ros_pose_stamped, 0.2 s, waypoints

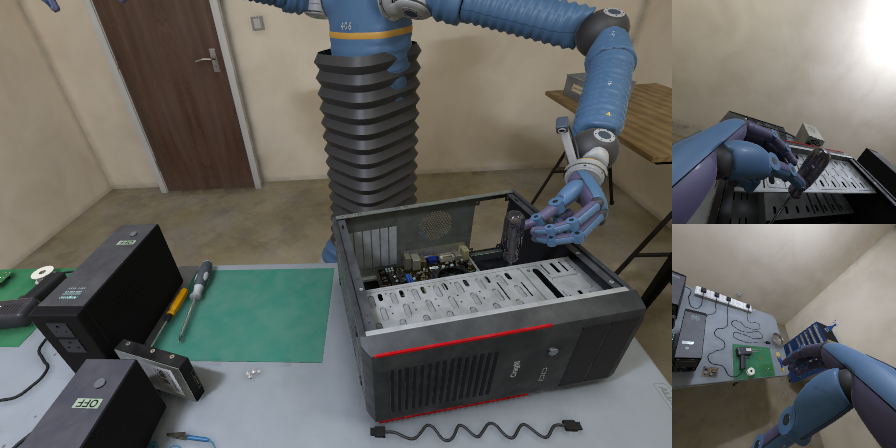R 869 11 628, 0 0 -100, 100 0 0, 116, tips 15 -27 139, 23 111 142, 6 111 142, -11 112 137. L 507 908 230, 85 -37 -37, -42 -91 -5, 14, tips 15 -27 145, 22 -56 140, 6 -56 140, -9 -35 59. Camera 1056 1096 598, -50 -67 -55, -76 64 -9
right_pose: {position: {x: 0.8691, y: 0.0110, z: 0.6278}, orientation: {x: -0.707, y: -0.707, z: 0.002, w: 0.000}}
right_gripper: {position: 0.1162}
right_thumb: {thumb_x: 0.0150, thumb_y: -0.0270, thumb_z: 0.1387}
right_index: {index_x: 0.0230, index_y: 0.1107, index_z: 0.1422}
right_middle: {middle_x: 0.0061, middle_y: 0.1110, middle_z: 0.1421}
right_ring: {ring_x: -0.0106, ring_y: 0.1115, ring_z: 0.1375}
left_pose: {position: {x: 0.5069, y: 0.9077, z: 0.2305}, orientation: {x: 0.806, y: -0.191, z: 0.551, w: 0.102}}
left_gripper: {position: 0.0143}
left_thumb: {thumb_x: 0.0152, thumb_y: -0.0267, thumb_z: 0.1450}
left_index: {index_x: 0.0224, index_y: -0.0560, index_z: 0.1402}
left_middle: {middle_x: 0.0064, middle_y: -0.0561, middle_z: 0.1401}
left_ring: {ring_x: -0.0086, ring_y: -0.0351, ring_z: 0.0593}

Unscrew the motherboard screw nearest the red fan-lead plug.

right_pose: {position: {x: 0.8699, y: 0.0118, z: 0.6270}, orientation: {x: -0.707, y: -0.707, z: 0.002, w: 0.001}}
left_pose: {position: {x: 0.5071, y: 0.9043, z: 0.2313}, orientation: {x: 0.829, y: -0.069, z: 0.555, w: 0.018}}
left_gripper: {position: 0.0237}
left_thumb: {thumb_x: 0.0151, thumb_y: -0.0209, thumb_z: 0.1445}
left_index: {index_x: 0.0235, index_y: -0.0617, index_z: 0.1423}
left_middle: {middle_x: 0.0064, middle_y: -0.0616, middle_z: 0.1421}
left_ring: {ring_x: -0.0087, ring_y: -0.0326, ring_z: 0.0657}
